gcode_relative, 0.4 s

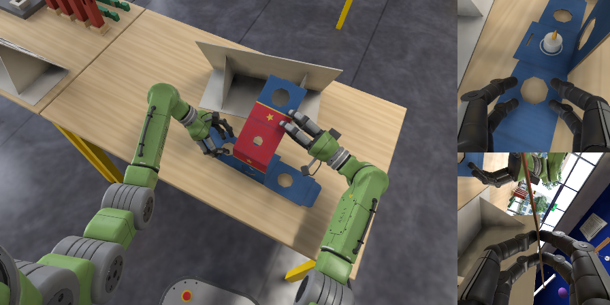R 634 -65 200, 41 91 7, -39 10 91, 0, tips 18 0 143, 18 13 144, -18 17 143, -18 3 141. L 604 105 29, 6 -67 -74, -100 -8 0, 46, tips 18 31 146, 18 -31 147, -18 -31 146, -18 31 147. Base. Camera 165 -45 851, 44 14 -89, 30 -95 1

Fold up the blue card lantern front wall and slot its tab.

T1 G91 G1 X12.7 Y-3.6 Z-40.3 A6.2 B22.2 C1.1 S0.0
T1 M100 (ring) 0.0 -1.3 0.7
T2 G91 G1 X0.0 Y0.0 Z0.0 A0.0 B0.0 C0.0 S45.3
